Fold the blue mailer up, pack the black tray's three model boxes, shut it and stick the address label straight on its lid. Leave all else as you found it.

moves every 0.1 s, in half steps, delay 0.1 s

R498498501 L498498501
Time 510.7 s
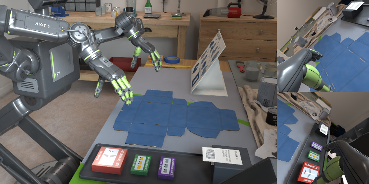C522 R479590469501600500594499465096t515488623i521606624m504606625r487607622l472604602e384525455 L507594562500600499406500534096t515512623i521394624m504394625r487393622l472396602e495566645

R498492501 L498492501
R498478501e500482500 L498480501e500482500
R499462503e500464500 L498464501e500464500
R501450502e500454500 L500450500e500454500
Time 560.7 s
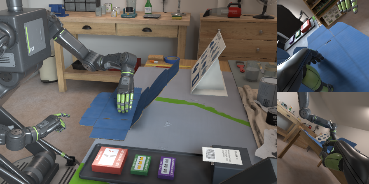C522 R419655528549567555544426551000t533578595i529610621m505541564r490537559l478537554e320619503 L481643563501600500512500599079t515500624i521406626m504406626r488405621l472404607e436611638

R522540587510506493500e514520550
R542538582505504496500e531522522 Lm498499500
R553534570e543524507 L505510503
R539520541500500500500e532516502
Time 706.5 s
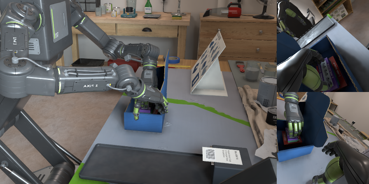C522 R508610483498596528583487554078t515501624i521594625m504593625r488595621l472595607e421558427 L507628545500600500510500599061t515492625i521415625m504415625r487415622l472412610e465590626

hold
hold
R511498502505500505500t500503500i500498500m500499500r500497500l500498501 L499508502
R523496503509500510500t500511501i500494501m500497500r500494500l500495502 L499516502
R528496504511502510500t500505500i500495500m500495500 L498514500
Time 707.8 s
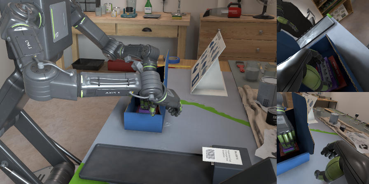C522 R520610484482588545587492549052t515515625i521581626m504583625r488581621l472583609e435564436 L507630545500600500510500599061t515492625i521415626m504415625r487415622l472412610e465591626

R528496504511502510500t500504500i500495500m500495500r500495500l500495500
R527498502511502510500t500504500i500496500m500495500r500495500
R525496502511502510500t500504500i500495500m500495500r500495500l500495500
R527496508511502510500t500504500m500495500r500496500 Lm499498501
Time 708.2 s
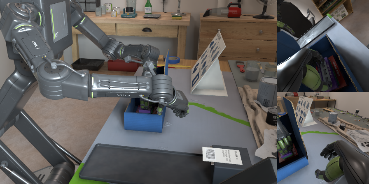C522 R526609484476582552588496548042t515519625i521575626m504576625r488575622l472577609e443565442 L507630545500600500510500599061t515492625i521415626m504415625r487415622l472412610e465591626

R527500520508502508500t501508499i500494499m500497500r500497500l500497500 Li500498500
R530502546505502505500t501518496i500489498m500495499 Lt499500499
R529506569t500503499i500498499m500498499e535502537
R521506579t499495501i500504501m500499500e525502529 Li500499499m500497500
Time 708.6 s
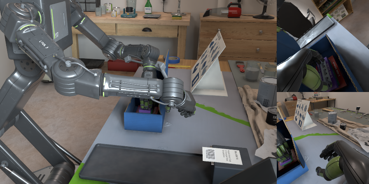C522 R532609489472577558589498546025t516529623i521567625m504571625r488571621l472573609e451565449 L507630545500600500510500599062t515492624i521414626m504415625r487415622l472412610e465591626

R509506572t499488502i500509501m500504501r500503500l500503500
R497504546500500500500 Lt501500501
R490502517t500493500i500505500m500505500r500505500l500505500 Li500501500
R488498503500498500500
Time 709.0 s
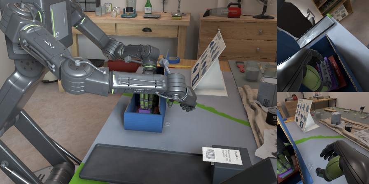C522 R535611503471577558589498546036t515522624i521573625m504573626r488574622l472576609e453567453 L507630545500600500510500599062t515491624i521414625m504415625r487415622l472412610e465591626

R488498503t500495500i500505500m500505500r500505500l500504500 Lm499498501
R489496505500498500500t500496500l500503500
R489498505t500495500i500505500m500505500r500505500l500505500
R489498505t500496500
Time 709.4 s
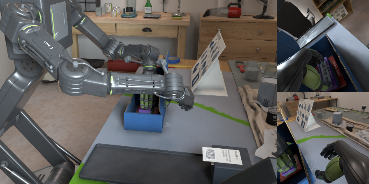C522 R533611504471577557588498547046t515516624i521578625m504578625r488578622l472580609e453567452 L507630545500600500510500599062t515491625i521415625m504414625r487415622l472412610e465591626

R489498505t500495500i500505500m500505500r500505500l501505500 Lt501501500m500498501
R485496508
R484494510500500502500t501495500i500505500m500505500r500504500l500504500 Lm500498502
R482490512t501494500r500503500l500501500
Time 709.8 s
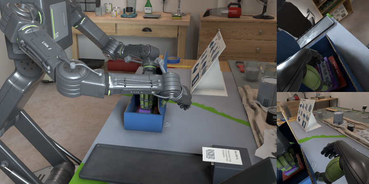C522 R530611505471577557588498548056t514512624i521583625m504583625r488584622l473586609e451567450 L507630545500600500510500599062t515491624i521415625m504414625r487415622l472412610e465591626

R481486517t502493500i500503500m500503500r500503500l500502500
R477476526502496501500t502494500
R473466535505490503500t504496501i500499500m500499500r500499500l500500499
R478462536507492504500i500499500r500499500l500499500 Lt499500500
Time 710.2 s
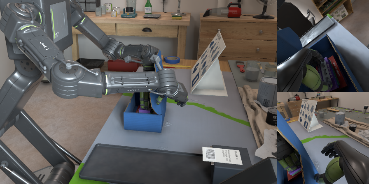C522 R527608508469576557587499548065t512507624i521587625m504587625r488587622l472589609e448567448 L507630545500600499510501599062t516492625i521415625m504415626r487415622l472412610e465591626

R485466532510498506500t504503501i500496500m500496500r500496500l500497500
R490468527512504507500t503510500i500496500m500498500r500497500 Lm499497501
R493472524514508509500t504521498i500491500m500496499r500496500l500496500 Lm499497500
R495478524514512509500t505531494i500484499m500492499r500497500l500497500
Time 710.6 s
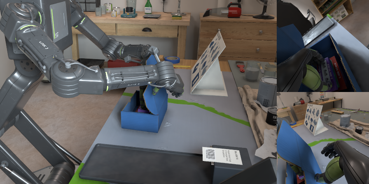C522 R523601514465571561586499551058t512511625i521583625m504584625r488584622l473586609e449566448 L507630545500600499510501599062t515492624i521415625m504415626r487415622l472412610e465591626

R496480519514516507500t505525495m500492499r500495500l500495500e489500490 Lt500499500
R498484517514518505500t505492501i500502500m500497501
R500494508514520505500i500505501m500497501r500494500l500495500 Lt500498500
R499498506512520505500t500477504r500496500 Lm500497501
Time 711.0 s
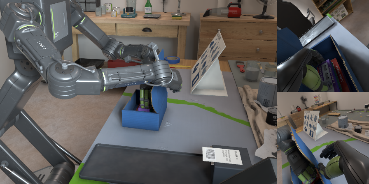C522 R523597518468562572591499541023t515535621i521570625m504576625r488579622l473580609e446567446 L507630545500600500510500599063t515493624i521415625m504415625r487415622l472412610e465591626

R499498502511520504500t500493502i500497500m500495500r500495500l500496500
R499498504511518504500t501505500m500499500l500497500 Lt501498500
R497498507511518504500t502517497i500492498m500498499r500495500l500495500
R497498507511520504500t503527492i500487497m500494498l500496500
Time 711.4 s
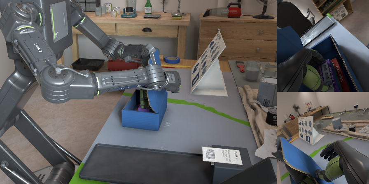C522 R524596519477554581596499528037t515520625i521572625m504573625r488573622l472576609e442569444 L507630545500600500510500599063t515492624i521415625m504414625r487415622l472412610e465591626

R499498506511520502500t502525492i500486497m500492498r500495500l500495500 Lm501498501
R499498506511520502500t502522491i499487496m500491498r500496500l500496500 Lt500498500
R501500504511522502500t501510497i499492498m500494499r500495500l500495500
R501500504510522500500t500503500i500494499m500496500l500496500
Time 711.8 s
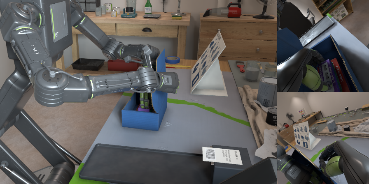C522 R524596521489547587599499513000t517549617i521558622m504565623r488568622l472570609e438571441 L507630545500600500510500600062t515492624i521415625m504414625r487415622l472412610e465591626

R499500504510522500500t500495503i500497500m500499501r500495500l500495500
R499502504511522502500t499489505i500500501m500501502 Lm500498501
R499502504510520500500t499486505i500503502m500502502e498486490
R499500504506512499500t499494503i500500501m500500501 Lt500499500
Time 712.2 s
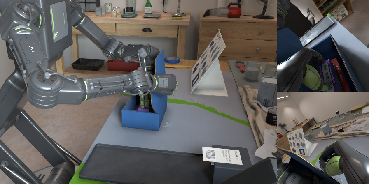C522 R525596521503540592600499497000t516545620i520558623m504562624r488562622l472564609e434571439 L507630545500600500510500600062t515491624i521415625m504414625r487415622l472412610e465591626

Rt501510497i500494498m500496499
Rt502518493i500490496m500494498
Rt501513495i500493498r500495500l500495500
Rt501510496i500493498m500497499
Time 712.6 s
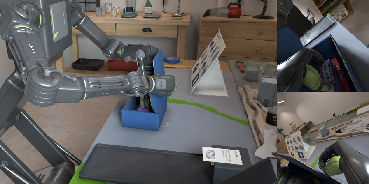C522 R525596521508538592600498492000t516546620i521556623m504559624r488561622l472564609e434569438 L507630545500600500510500600062t515491624i521415625m504414625r487415622l472412610e465591626

Rt500501500i500497500m500500501r500496500l500496500 Lm500499501
Rt499492503i500501501m500502502r500497500l500497500
Rt499491503
Rt500494502r500498500
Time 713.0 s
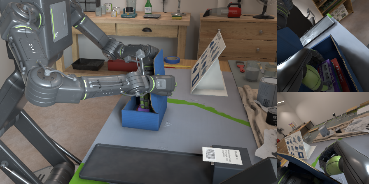C522 R525596522508538592600498492000t515544622i521557625m504558625r488556622l472558609e434569438 L507630545500600500510500600062t515491624i521415625m504414625r487415622l472412610e465591626

Rt502510496i499493497m500497498l501499500 Lt500500501
Rt503525488i499486494m500493496
Rt504529484i499484493m500492496
Rt503517491i500489495m500497499
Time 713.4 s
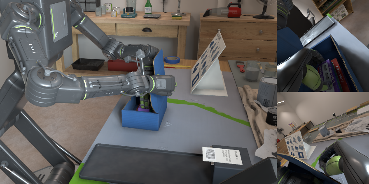C522 R525596522508537592600498492000t515547620i520555624m504556623r488554622l473556609e434569438 L507630545500600500510500600062t515491625i521415625m504415625r487415622l472412610e465591626

Rt502507496i500492497m500500501r500499500l500499500 Lt500502499i500501500m500499500
Rt501499500i500496499m500501501 Lt500497500i500504501m500501500
Rt500490503i500501501m500503502 Lt500491499i500506500m500503499
Rt500491503 Lt500490499i500505500m500503500
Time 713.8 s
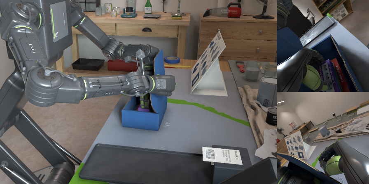C522 R526596521508538592600498492000t515547620i521556625m504555623r488553622l473555609e434569438 L507630545500600500510500600060t515492625i521417625m504415625r487415622l472412610e465591626

Lt500493500i500501500m500502500
Rt501510496i500493498m501498499 Lt500496500i500498500
Rt503524488i499486494m501494497 Lt501500500i500497500
Rt504529484i499484492m501492496 Lt500501500i500497500m500499500
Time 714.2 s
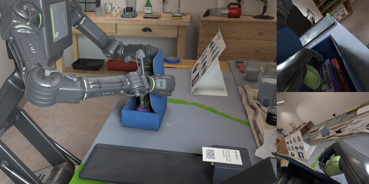C522 R525596522508538592600498492000t515545621i521554625m504556624r488553622l473555609e434569438 L507630545500600500510500599053t515487624i521420625m504416625r487415622l472412610e465591626

Rt503517491i499489495m500496498 Lt500502500i500497500
Rt502506497i498494498m500499500 Lt500503500
Rt501498501i498499500m500500501r500499500l500499500 Li500498500
Rt500490503i499502501m500502501
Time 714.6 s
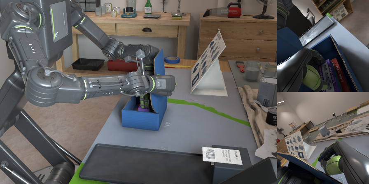C522 R525596521508538592600498492000t514550619i522555625m504555624r488553622l473555609e434569438 L507630545500600500510500599056t515487624i521417625m504416624r487415622l472412610e465591625

Rt500490503i500502501 Lt500503500
hold
Rt501502500i500497499m500499500
Rt503518492i499489495m500495498
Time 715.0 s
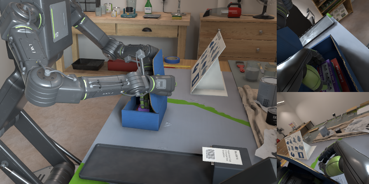C522 R526596521508538592600498492001t514541622i522557626m504557624r488552622l473554609e434569438 L507630545500600500510500599057t515488624i521416625m504416624r487415622l472412610e465591625

Rt505530484i499483492m500492496
Rt504523488i499487494m500494497
Rt502511495i498492497m500498499
Rt500498501i497500500m501500500
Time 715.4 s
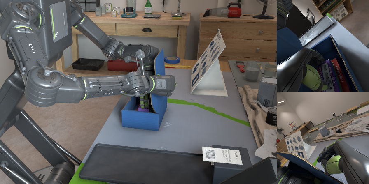C522 R525596521508538592600498492000t515555617i524550623m504554623r488552622l473554609e434569438 L507630545500600500510500599057t515488624i521416625m504416624r487415622l472412610e465591625

Rt500490504i498503502m500502501
Rt499485505i499505502m500503501
hold
Rt499487504i500503501
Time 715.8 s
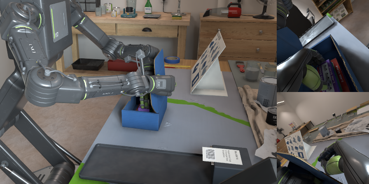C522 R525596521508538592600498492000t514551618i523555625m504554623r488552622l473554609e434569438 L507630545500600500510500599057t515488624i521416625m504416624r487415622l472412610e465591625

Ri500501501m500501501
Rt501510496i499493498m500497499
Rt504524488i499485493m500493497
Rt505529485i498483491m501492496
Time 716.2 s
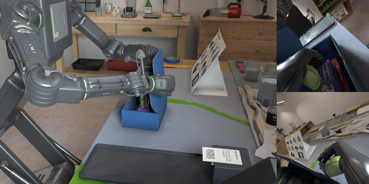C522 R525596521508538592600498492000t514546620i522553625m504555624r488552622l473554609e434569438 L507630545500600500510499599057t515488624i521416625m504416624r487415622l472412610e465591625

Rt504520490i498488494m501494498
Rt502508496i497496498m500497499
Rt499496502i498502502m500499500r500499500l500499500
Rt499488505i499505503m500501501
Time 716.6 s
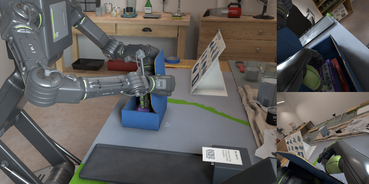C522 R525596521508537592600498492000t515557616i523549623m504554624r488552622l473554609e434569438 L507630545500600500510500599057t515488624i521416625m504416624r487415622l472412610e465591625

Rt499484505i500506503m500502501
Rt498485505
Ri500504502
Rt498487504i501504502
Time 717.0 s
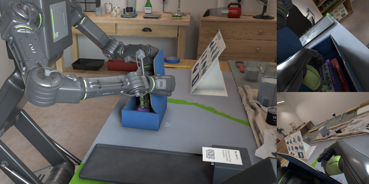C522 R526596521508538592600498492000t514553616i523552625m504554624r488551622l473553609e434569438 L507630545500600501510499599057t515488624i521416625m504416624r487415622l472412610e465591625

Rt498487504
R500498500t498487504i501505502
R506502482i500501500
R511508467498498500500t500501500i499498499m500499500r500506500l500506500
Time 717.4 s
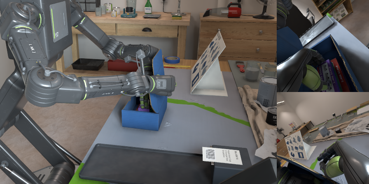C522 R526596521508538592600498492000t513541620i524557628m504556625r488551622l473553609e434569438 L507630545500600500510500599057t515488624i521416625m504416624r487415622l472412610e465591625

R510512465492492500500t501494503i499502500m500501501
R509512469487488497500t502491504i500509502m500503501r500507500l500506500
R509514475483484496500t501492503i500509501l500504500
R506516480479480497500t501494501i499510501m500505500r500505500l500505500
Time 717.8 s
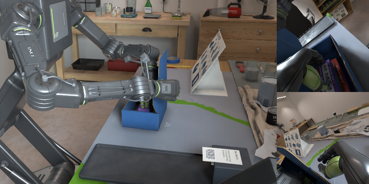C522 R528600513503544590600497498007t514534623i523556627m504558626r488558622l473560609e433573440 L507630545500600500510500599057t515489624i521416625m504416624r487415622l472412610e465591625

R506514480476480495500t500497500i499508500
R507514478476480495500t500497500i500507499m500504499r500504500l500504500
R506516480477480497500t500497501i500503498m500504500r500504500l500504500
R506516482477480497500t501498501i500504497m500504500l500504500
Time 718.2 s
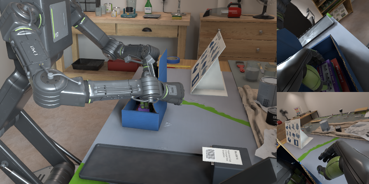C522 R529605507489560579599496516018t514529624i521562627m504563625r488564622l472566609e439571442 L507630545500600501510499599057t515489624i521416625m504416624r487415622l472412610e465591625

R506516482478480495500t501497501i500506499m500504501r500504500l500504500
R504516483478480495500t501496500i500507500m500504500r500504500l500504500
R504516481476480495500t500496500i500505500m500504500r500505500l500504500
R504514483479482497500t500497500
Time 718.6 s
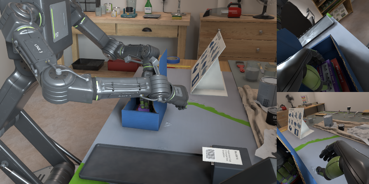C522 R530609503482571568595497530027t515526624i521568626m504568625r488568622l472570609e442570444 L507630545500600501510499599057t515489624i521416625m504416624r487415622l472412610e465591625

R504508491485488499500m500502500
R501500498
hold
hold
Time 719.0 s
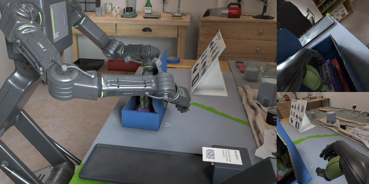C522 R531611501477577560593499537031t515524624i521570625m504570625r488571622l472572609e446568446 L507630545500600501510499599058t515489624i521416625m504416624r487415622l472412610e465591625

R494500510500498500500t500497500i500503500m500503500r500502500l500503500 L499508504
R490500517500496500500t500494500i500506500m500505500r500505500l500506500 L499510504
R488500519500494500500
R489500515t500495500i500504500m500504500r500504500l500504500 L497512505
R490500511t500496500i500503500m500503500r500503500l500503500
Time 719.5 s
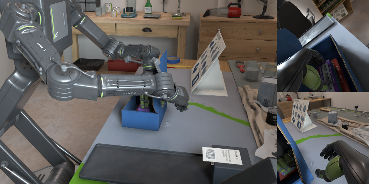C522 R529611503476577560592499539040t515519624i521575626m504575625r488575622l472577609e446568447 L507630545500600501510499599058t515489624i521416625m504416624r487415622l472412610e465591625

R489500507t500495500i500504500m500505500r500505500l500504500
R489498507i500504500l500504500
R489498507t501496500i500505500m500504500r500505500l500505500
R488496509500502500500t501496500m500504500
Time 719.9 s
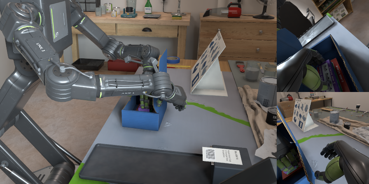C522 R527611505475577560592499540050t514514624i521579626m504580626r488580622l472582610e445569446 L507630545500600501510499599058t515489624i521416625m504417624r487415622l472412610e465591625

R486496511500504500500t500495500i500505500m500505500r500504500l500504500
R486494511t500495500r500504500 L497512505
R485492516500502502500t501494500i499504500m500503500r500504500l500503500
R483484523502498501500t502494500
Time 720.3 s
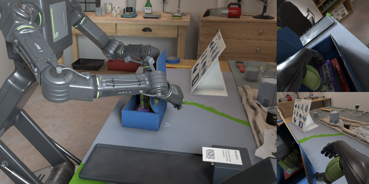C522 R524611506477577560593499538060t513510624i521585626m504585626r488586622l472588609e442568443 L507630545500600500510500599058t515489624i521416625m504417624r487415622l472412610e465591625

R480474529502494501500t503494500m500502500l501502500
R479468534503490503500t504494500
R482468535505488503500t506495500e511488502
R488476526
